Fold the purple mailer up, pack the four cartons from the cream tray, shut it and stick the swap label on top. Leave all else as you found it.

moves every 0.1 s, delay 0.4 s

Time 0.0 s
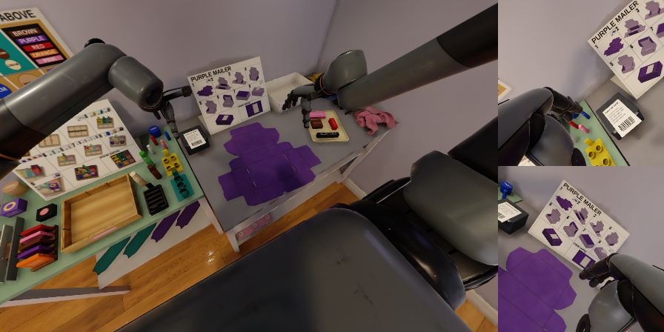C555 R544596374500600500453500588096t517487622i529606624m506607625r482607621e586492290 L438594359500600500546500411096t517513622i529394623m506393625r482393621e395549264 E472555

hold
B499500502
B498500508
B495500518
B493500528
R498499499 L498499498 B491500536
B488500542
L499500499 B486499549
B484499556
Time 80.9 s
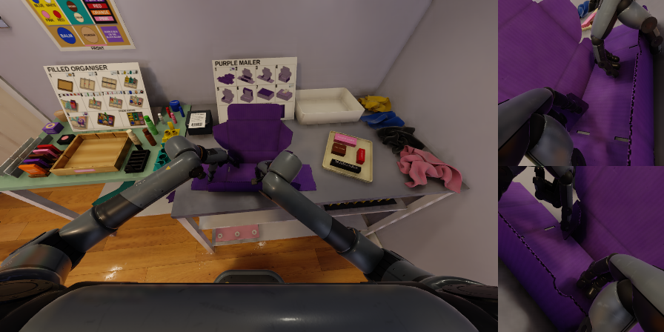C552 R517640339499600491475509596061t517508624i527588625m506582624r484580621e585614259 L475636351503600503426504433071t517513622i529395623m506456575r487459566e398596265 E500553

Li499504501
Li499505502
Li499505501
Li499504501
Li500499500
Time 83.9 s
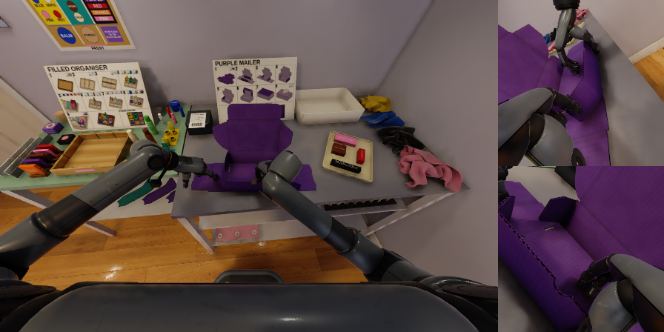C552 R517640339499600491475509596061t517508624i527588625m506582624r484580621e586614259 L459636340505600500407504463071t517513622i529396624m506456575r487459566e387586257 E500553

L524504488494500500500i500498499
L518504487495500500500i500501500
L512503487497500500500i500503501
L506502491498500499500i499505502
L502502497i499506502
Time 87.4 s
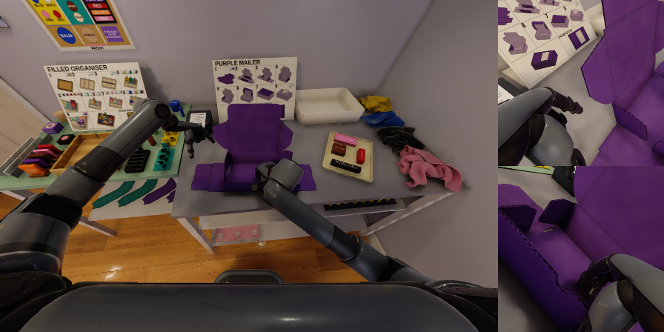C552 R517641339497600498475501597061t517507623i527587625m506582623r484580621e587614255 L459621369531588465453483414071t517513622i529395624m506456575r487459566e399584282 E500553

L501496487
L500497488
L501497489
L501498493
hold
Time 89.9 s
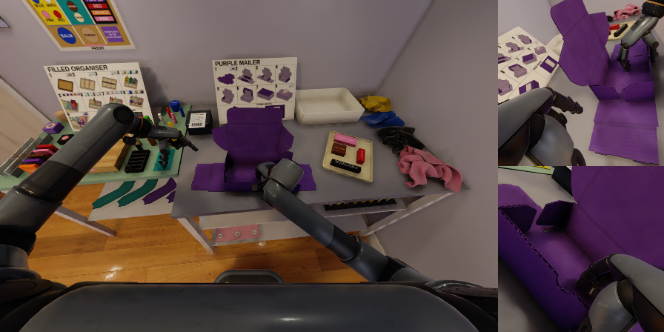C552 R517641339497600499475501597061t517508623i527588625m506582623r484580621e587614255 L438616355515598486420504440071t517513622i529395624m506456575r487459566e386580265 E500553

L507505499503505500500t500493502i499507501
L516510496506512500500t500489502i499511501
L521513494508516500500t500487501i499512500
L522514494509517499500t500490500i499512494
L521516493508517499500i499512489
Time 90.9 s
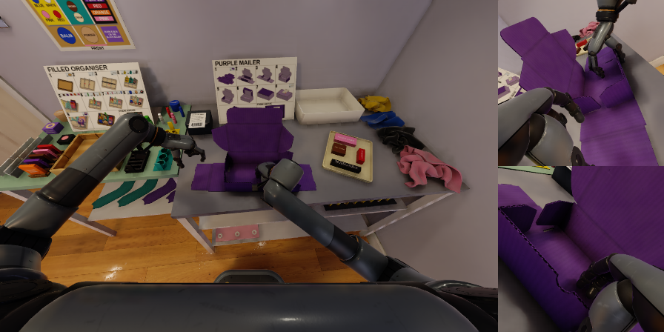C552 R517641339497600499475501597061t517508623i527587625m506582623r484580621e587614255 L450625351513599499405512472042t517497624i527420614m506456575r487459566e390586265 E500553

L495522503t500504502i500500499
L498516502t500501499
L499511501t501497497i500504498
L499512501t501485495i499513496m500500497r500500497
L501511501500500500500t502478495i499518493
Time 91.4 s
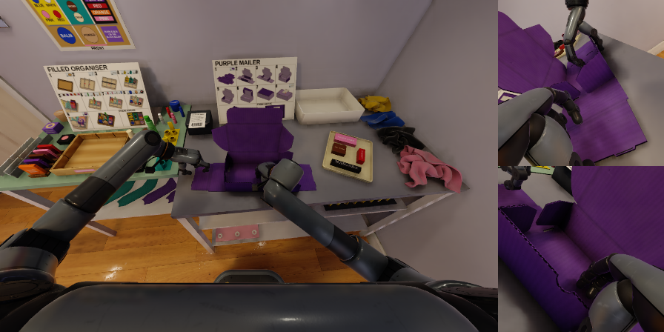C552 R517641339497600499475501597061t517508623i527587625m506582623r484580621e587614255 L449642352514599502403514480028t517485615i527424609m506456575r487459566e394592265 E500553

R502511499 L502511501t499502497i500494502m500500501r500500501
Lt499511497
Lt498514498
L500507500t499513499
Lt499512499
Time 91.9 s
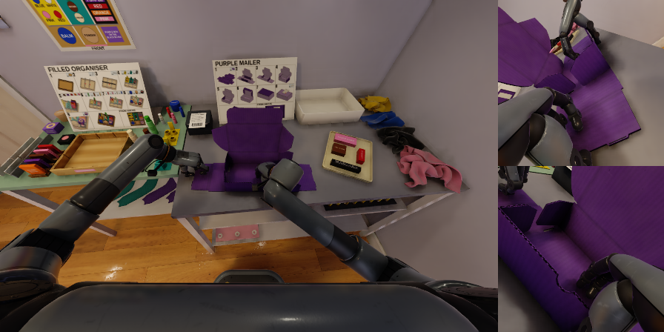C552 R517641339497600499475501597061t517508623i527588625m506582623r484580621e587614255 L448645353513599503403513480011t518474608i526436605m506456573r487459564e395593265 E500553

Lt499511500
R501511499m500500501 L498506500t499510499
Ri500499500 L500505500t500510499
L503505500
L505505500t500506498
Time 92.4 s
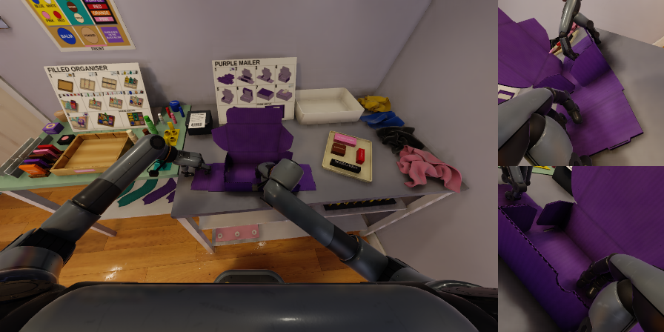C552 R517641339497600499475501597061t517508623i527588625m506583623r484580621e587614256 L450645353513599503403513480028t517484608i527423609m506456575r487459567e395593266 E500553

L504506500t501504498
Lt501502497
L502506500t501500497
Lt502500497
Lt502500497
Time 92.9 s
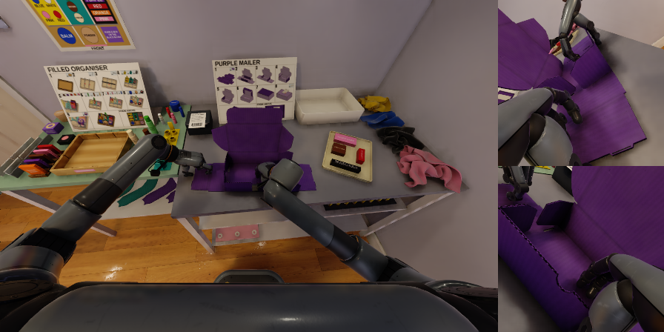C552 R517641339498600499475501597061t517508623i527588624m506582623r484580621e587614256 L451644353512599503403513480034t516490609i527423609m506456575r487459567e395593266 E500553

L502501501t502500497
R502511499 L502497501500500498500
L502491501
L503486501500500498500t500500497
L506481501500500498500
L508476501500500497500e495493501
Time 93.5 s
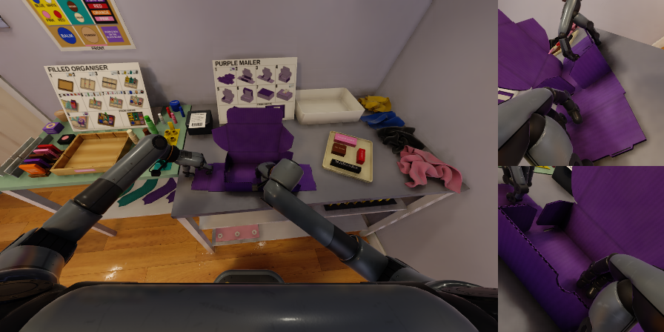C552 R517641339498600499475501597060t517508623i527588624m506582623r484580621e587614255 L452645352513599503403513480030t518487608i527423609m506456575r487459567e395593265 E500553

L511474501500500497500e495493502
L513474501500500497500t500500497e497495502
L516475501500500496500
L517476501
L518478501500500497500
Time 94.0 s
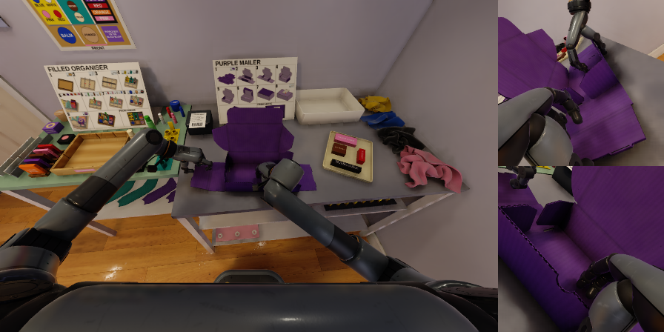C552 R518641339498600499475501597060t517508623i527587624m506582623r484580621e588614255 L453635352517599504403517481029t518485608i527423609m506456575r487459567e393590266 E500553

L519480501500501497500t499502498
L521484501500502498500t499503498
R501511499 L522487501500502499500
L523491501500502499500
L524494501
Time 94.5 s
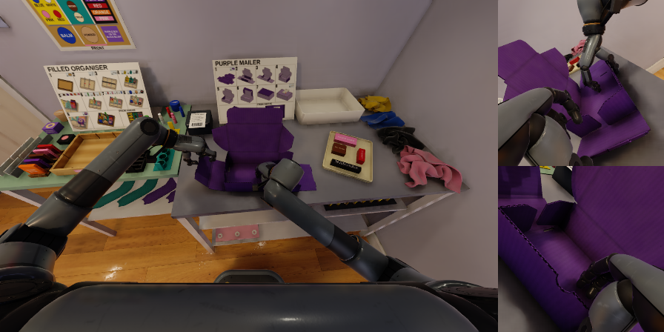C552 R517641339498600499475501597061t517507623i527588624m506582623r484580621e587614255 L461621352522597504404522481027t518483607i527423609m506456575r487459567e393589268 E500553

L525498501
L525502501t500503499
L524506502t500504499
L523510502
L519516501
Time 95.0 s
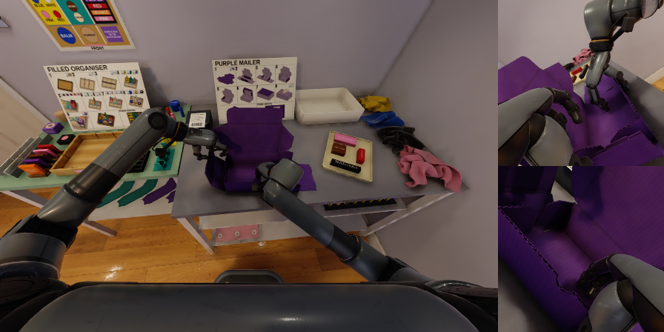C552 R517641339498600499475501597061t517507623i527588624m506582623r484580621e587614255 L474615352523597504404524485028t517484607i527423609m506456575r487459567e397589273 E500553

L516520501
L513522501t500500498
L512516502r500501500
L501498502
L487484501t500501498
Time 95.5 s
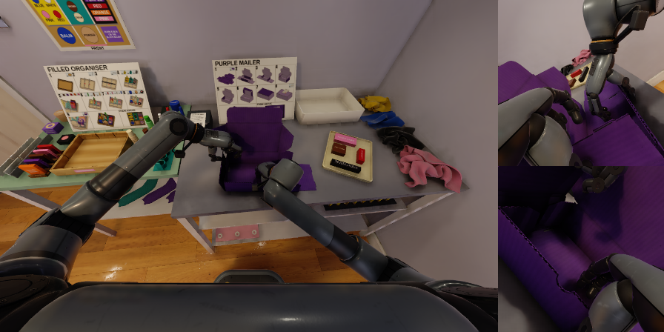C552 R517641339498600499475501597061t517508623i527588624m506582623r484580621e587614256 L486618352523597505404524485031t517487608i527423609m506456575r487458567e402592277 E500553

L474477502t500500499
L467476503t501500500
L460482502500499501500t500501500
L455490501502499502500
L455498502503500503500
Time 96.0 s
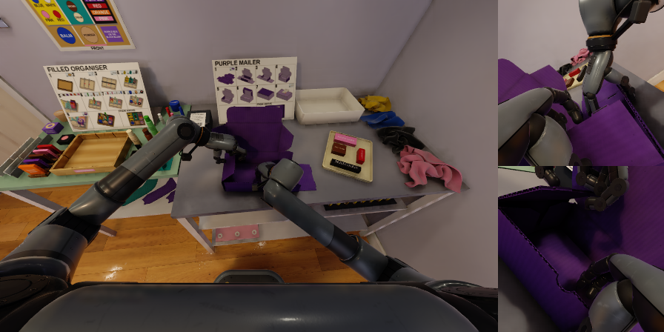C552 R517640339497600499475501597060t517508623i527587624m506582623r484580621e587614255 L485618351524597504404524484029t517485608i527423609m506456575r487460567e400591276 E500553

L456503502503500504500
L458505502503499505500
L460505502503499505500
L473503502502499503500
L489501502
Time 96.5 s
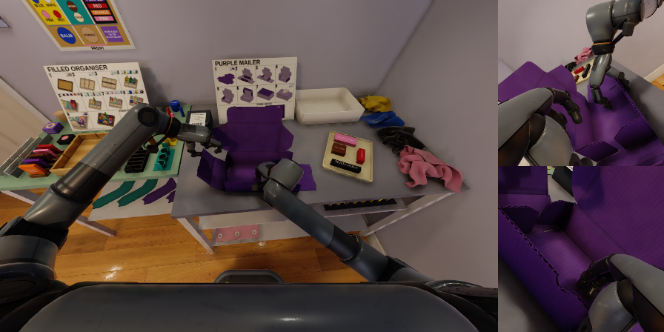C552 R517641339497600499475501597060t517508623i527587624m506582623r484580621e587614255 L462611352520598509404522484029t517485608i527423609m506456575r487460567e391586267 E500553

R502511498 L499501502
hold
hold
hold
Li500499501
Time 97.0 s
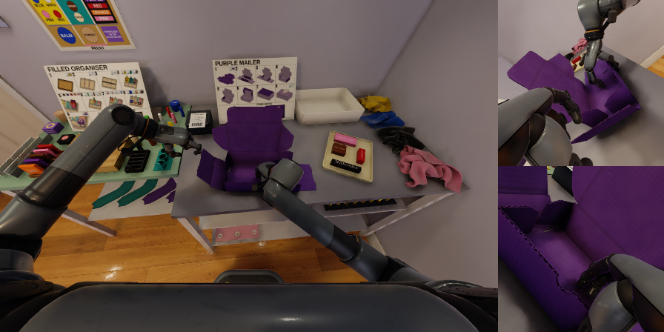C552 R517641339497600499475501597060t517508623i527587624m506582623r484580621e587614255 L448612352515598513403517483029t517485608i527423609m506456575r487460567e387583263 E500553

Lt500503506i500494508m500500508r500501503
Lt500511513i501484514m500491528r501502518
Lt500521514i502477512m500463545r499480545
Lt500524508m500440539r496448550
Lm500454521r495434533
Li500497500m500473503r496452509
Li500496499m500488499r498481498
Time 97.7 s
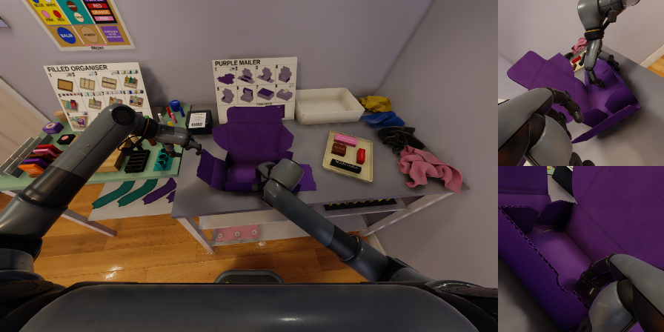C552 R517641339497600499475501597061t517508623i527588624m506582623r484580621e587614255 L448612352515598513403517483044t517492618i528410621m506453595r487463579e387583263 E500553

Li500497500r499493498
hold
hold
hold
L487503497500498500500t500490502i499508501m500505500r500505500
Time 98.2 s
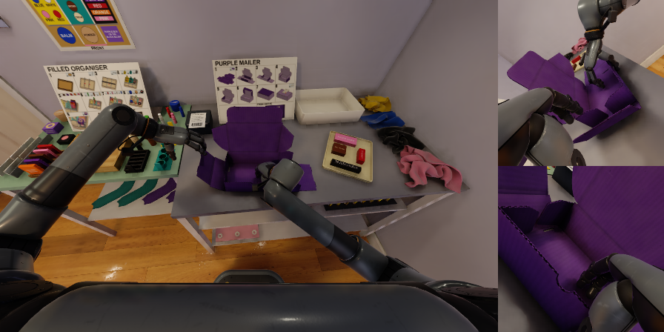C552 R517641339497600499475501597061t517508623i527588624m506582623r484580621e587614255 L448612352515598513403517483096t517513622i529395623m506395625r482396621e387583263 E500553

R501511498 L475504492500496500500t500484502i499514501m500510500r501511500
L481504494t500484501i499514501m500512500r501512500e492494485
L493503498t500488500i499512500m500512500r501512500
Lt500490500i499512500m500512500r501512500
L500502501500499500500t500487500i499511500m500512500r501512500
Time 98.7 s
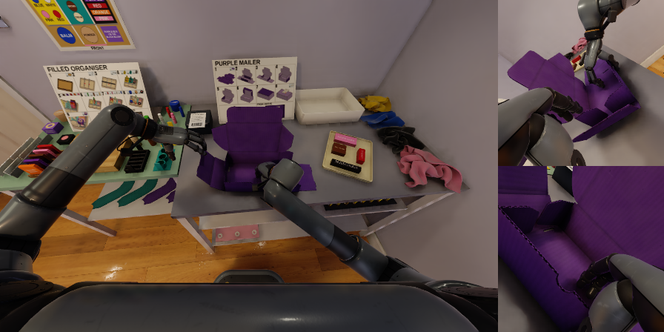C552 R517640339497600499475501597061t517508623i527587624m506582623r484580621e587614255 L444613351515598514403517481093t517508623i529399625m506396625r482396621e385583258 E500553

L499502501t500486500i499512500m500512500r501512500
L499505501t500489500i499512500m500512500r501512500
L504520501t500491500i499511500m500512500r501512500
L511533500t500499500i499506500m500511500r501507500
L519529501500501499500t500497500i500503500m500505500r500505500
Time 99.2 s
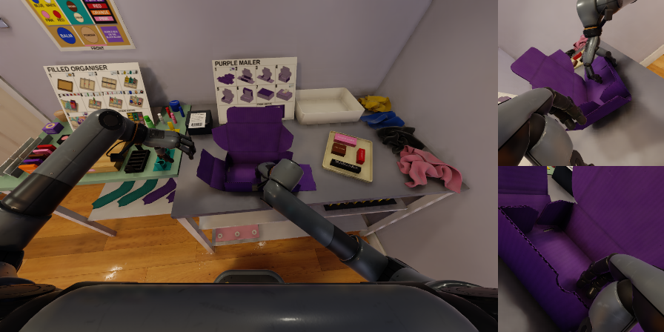C552 R517641339497600499475501597061t517508623i527588624m506582623r484580621e587614255 L440614349515598514404518479052t517486624i527420625m506415625r484416621e384582257 E500553

L526518502500502497500t500498499i500503499m500501499r500503500
L530508502501503496500t501485497i499508498m500502499
L531503502501504496500t500498500i500501500m500501500
L530497503502505494500t500491498i500504499m500504500
L528492503502505492500t499506501i500495501m500501501
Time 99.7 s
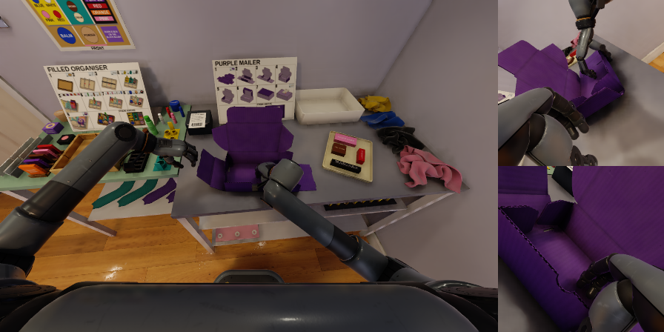C552 R517641339498600499475501597061t517508623i527588624m506582623r484580621e587614255 L446625349516598514404519480029t517477624i525432625m506430625r485430621e388588257 E500553

L528492503503505490500
L529494504503505487500m500498501
L529499505504505485500
L529505506505505486500
L525511506507503496500
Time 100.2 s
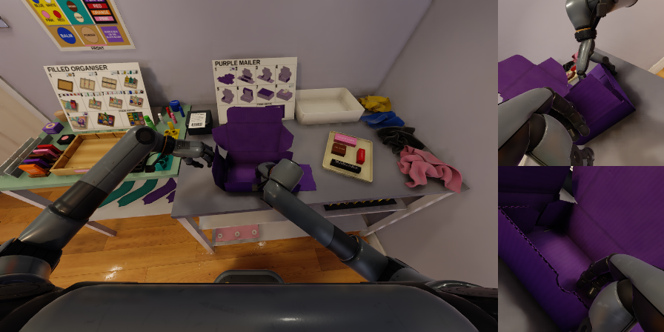C552 R517641339498600499475501597061t517508623i527588624m506582623r484580621e587614255 L463623350529595515405530489020t517470623i525435624m506433624r485431621e394593262 E500553

L520514506508500507500
L514513505509498513500
R502511499 L508511504508497516500i500495501
L505509503508497518500
L503510503509497518500i500498501
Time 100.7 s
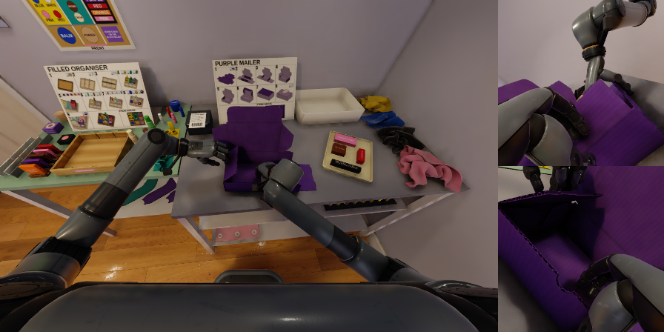C552 R517641339498600499475501597061t517508623i527588624m506582623r484580621e587614255 L478624352545587522411546501024t517475623i525436624m506432625r485431621e401600264 E500553

L502512503511497516500
L502511503513498514500i500501500
L501510503515498512500i500502500
L500510503516498511500i500503499
R501511499 L499511503515498507500
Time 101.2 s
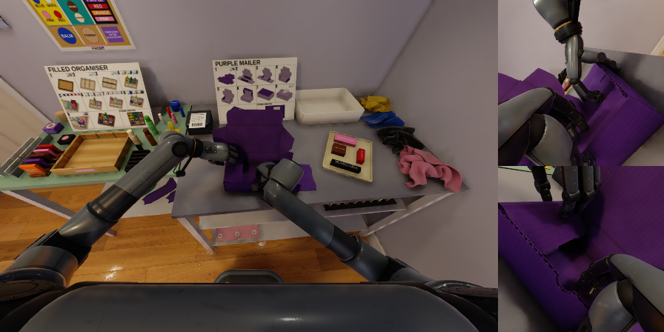C552 R517641339497600499475501597061t517508623i527588624m506582623r484580621e587614255 L481628354518591538402518502028t516475623i526429625m506432625r485431621e400598266 E500553

L498512503514499504500i500504499
L497512503514500502500i500503500
L497511503513500501500i500503500
hold
Li500503500
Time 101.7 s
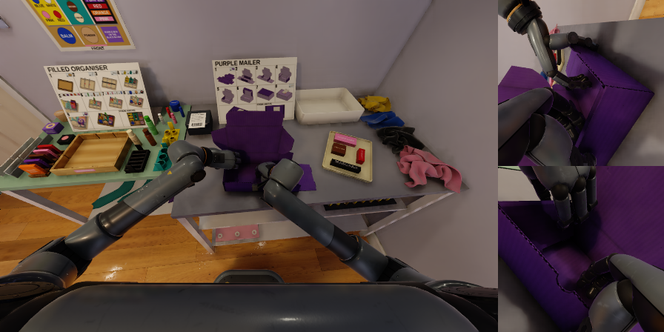C552 R517641339497600499475501597061t517508623i527588624m506582623r484580621e587614256 L482632356502578562400501501027t516475623i526431624m506432625r485431621e401602260 E500553

hold
L498503502501500500500
hold
hold
L498504503t500498500m500504499r500503500
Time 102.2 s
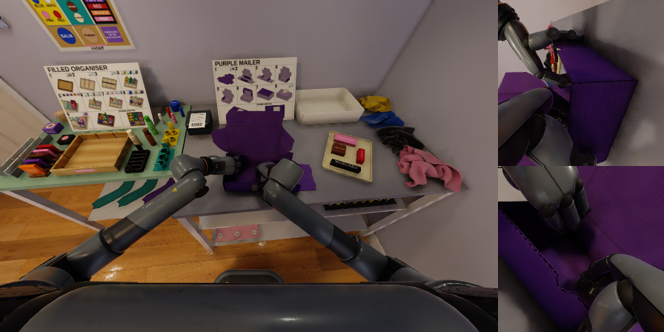C552 R517641339497600499475501597061t517508623i527588624m506582623r484580621e587614255 L481634356501569573400500501027t516475623i525432625m506432625r485431621e401604255 E500553

L498505504t500496500i500501500m500506499r500505500
L497505504501499501500t500496500
Lt500496500m500505500r500505500
L497501503t500496500m500499500r500505500
L495499503500500500500t500496500m500499500r500505500
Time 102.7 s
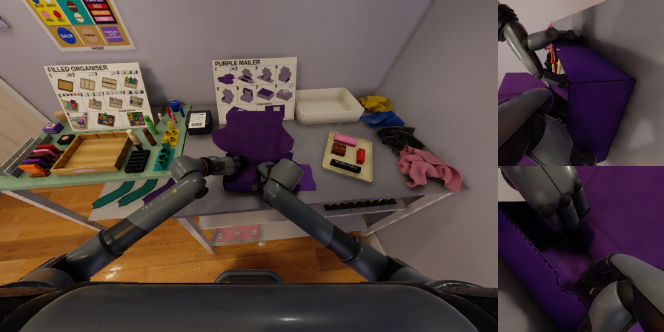C552 R517641339497600499475501597061t517508623i527588624m506582623r484580621e587614255 L481635356501568573400501501024t517474623i525432625m506434625r486433621e401604254 E500553

L494498503t500496500r500505500
L495497503t500496500r500505500
L495495503t500496500r500501500
L494495503t500496500r500500499
Lt500496500
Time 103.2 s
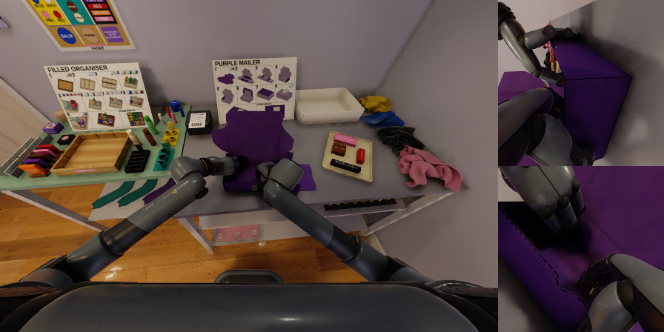C552 R517641339497600499475501597061t517508623i527588624m506582623r484580621e587614255 L480635357501567574400500501019t517468623i526430625m506434625r486440621e401604254 E500553

Lt500496500
L497499502t500501500m500502499r500500499
Lt502486495i499513497m500506498r500502499
Lt504472486i498522493m500511495r500504498
L497498502t506463479i498528490m500515494r500506498
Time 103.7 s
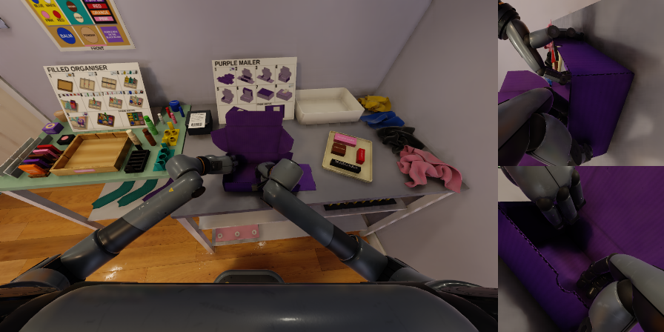C552 R517641339497600499475501597061t517508623i527588624m506582623r484580621e587614255 L479633357501567574400500501015t517462624i526428626m506433625r486439621e400603254 E500553

L498496502i498528490
L498496502t505466480
hold
hold
R503511498 L499496502
hold
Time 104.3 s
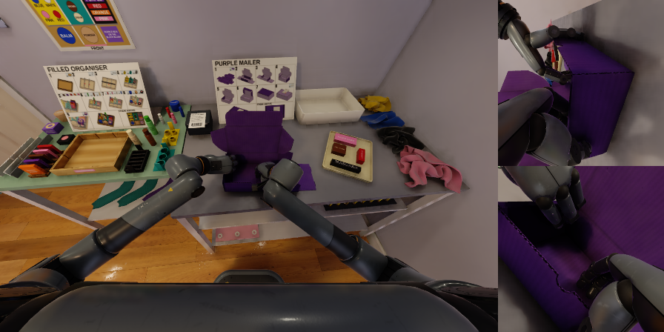C552 R517641339497600499475501597060t517508623i527587624m506582623r484580621e587614255 L479633356501567574400500501011t517459623i526430625m506434625r486440621e399602254 E500553

Li498522492r501507498
L500496502
Lt505467481i499517494r501508497
L500494502
L500492502
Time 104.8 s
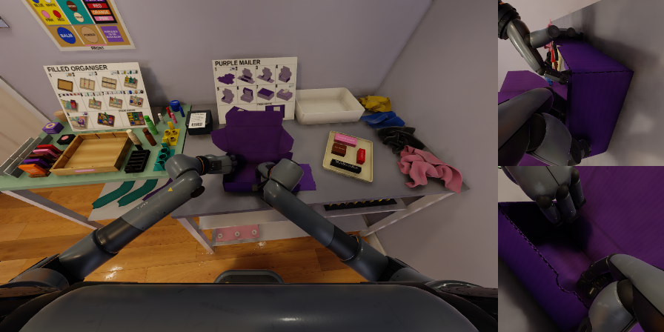C552 R517641339497600499474501597061t517508623i527588624m506582623r484580621e587614255 L479633357501567574400500501003t517457622i525438624m506437624r486438621e399602254 E500553

hold
hold
L500498502501500499500
L500502502502500499500
L500505501502499499500
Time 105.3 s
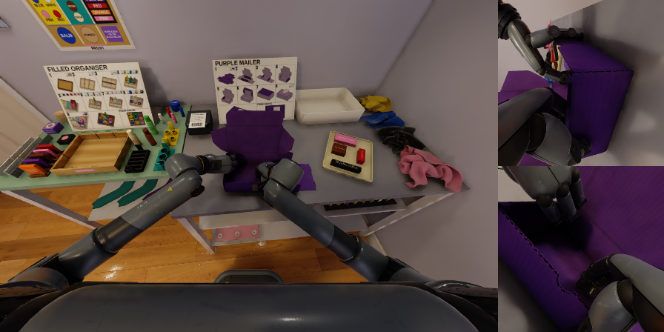C552 R517640339497600499474500597061t517508623i527588624m506582623r484580621e587614255 L479632356500567574400499501003t518457622i525437624m506437624r486438621e399602254 E500553

L500506501502499499500
L500509501501499500500
Rt500501500m500499501r500499500 L500512501501499500500
L500515501501500500500
L500518501
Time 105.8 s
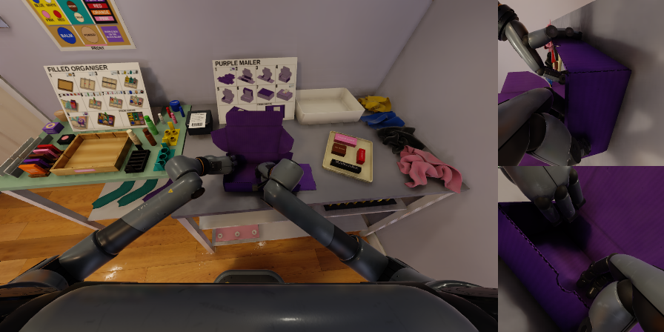C552 R517641339497600499475501597061t517508623i527588624m506582623r484580621e587614255 L479633357501565576400500501003t517457622i525438624m506437624r486438621e400603253 E500553

Rt500499500m500504501r499508500 L500521501499499501500t507467480i498519492r500506498
L500523501499499501500
L500523502
Rt500498500i500497500m500504501
Ri500496500m500504502 L499522502
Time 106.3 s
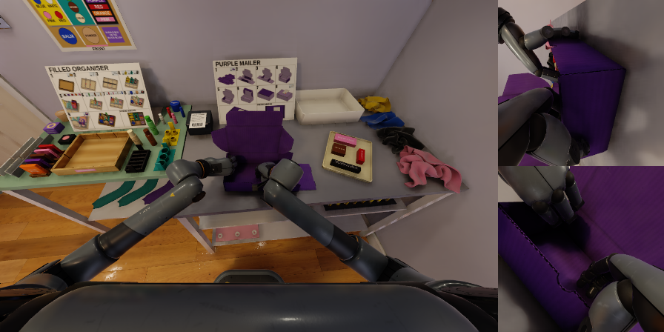C552 R517641340498600499475501597061t517508623i527589624m506583623r484581621e587614256 L479634358502560580400501501003t515457622i525438624m506437624r486438621e401604252 E500553

Rt500499500i500495500
R502509501t500498500i500497501m500507502r500502500 Lt506474487i499514495m500508497r500504499
R502504501t500496500i500500501m500510502r500504500 L499519502t502491497i500505499m500503499r500502500
R502497501t500496500m500511502 L499517502t500501500i500499500m500499500r500499500
R502483501i500502500m500511502 L499514503t502501500i500499500m500499500r500499500
R501469498r500501500 L500503503498500501500t502501500i500498500m500498500r500498500
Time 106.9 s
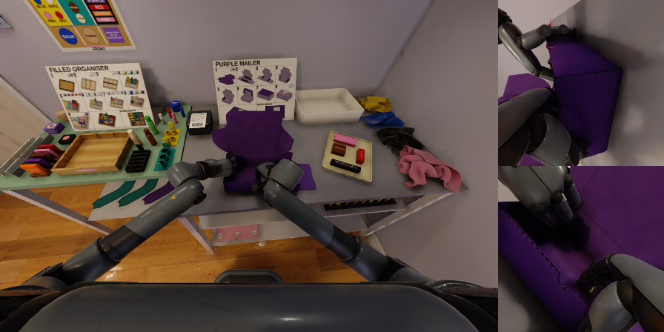C552 R517641340498600499475501597064t517506624i527589624m506585623r484587621e587614256 L479635358502559581400501501003t514458621i525438623m506438624r486437621e401605251 E500553

R505463495501495499500i500502500m500498500 L501490502493500501500t501501500i500498500m500497500r500497500
R511465495504491498500m500495499e517490505 L503478501487500500500t501507500i501494500m500494500r499494500e495488524
R517474496506488498500m500495499 L504473502483500500500t503519501i501486501m500489501r499490500e496485530
R520483497506487497500 L504476502481500500500t503522501i502483501m500485501r499488500
R520488498506487497500 L504477502481499500500i501489500m500490500
